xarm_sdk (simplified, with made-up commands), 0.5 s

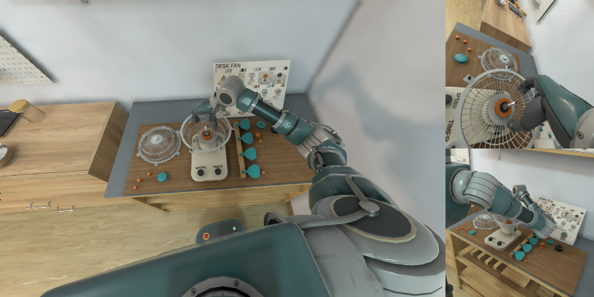R 538 -43 217, 1 -1 -100, 63 78 -1, 72, tips 15 3 124, 24 90 125, 7 91 125, -10 40 66, -21 39 59. Base. Head -14 60. Camera 119 -19 726, 48 -11 -87, -23 -97 0
arm.set_servo_cartesian([538.2, -43.1, 217.2, -179.6, 0.8, 141.2])
arm.set_gripper_position(637)
arm.move_thumb(14.9, 3.5, 124.2)
arm.move_index(23.6, 90.3, 125.3)
arm.move_middle(6.5, 90.5, 125.4)
arm.move_ring(-10.0, 39.8, 65.7)
arm.move_little(-21.4, 39.4, 59.2)
base.move(0.0, 0.0, 0.0)
head.move(-13.5, 60.3)

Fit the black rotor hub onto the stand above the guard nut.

arm.set_servo_cartesian([547.2, -149.2, 221.2, -179.6, 0.6, 124.9])
arm.set_gripper_position(636)
arm.move_thumb(15.0, 3.6, 124.2)
arm.move_index(23.4, 89.7, 125.4)
arm.move_middle(6.6, 91.1, 125.5)
arm.move_ring(-10.1, 39.8, 65.8)
arm.move_little(-21.2, 39.4, 59.3)
base.move(0.0, -0.1, 0.0)
